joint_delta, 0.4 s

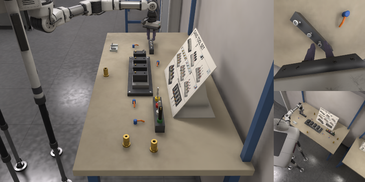R joints -30 90 91 57 89 89 119, 906 22 927, 0 0 -100, -56 83 0, 30. Torso joints 676. Base. Camera 122 -1378 1610, 35 74 -57, 90 -44 0

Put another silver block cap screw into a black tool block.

R501500500499500500500470 B500500500
